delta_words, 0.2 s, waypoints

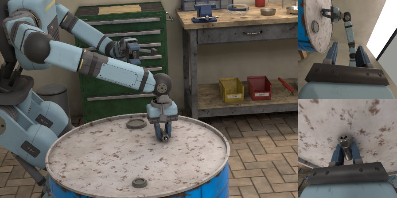R 11 663 1451, 0 100 0, -98 0 -20, 24. L -82 485 1822, 22 0 -98, 1 -100 0, 50. Camera 1559, -2 35 94, 100 6 0

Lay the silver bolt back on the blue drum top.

R down 3 away 1 close 23 L right 0 tipaway 0
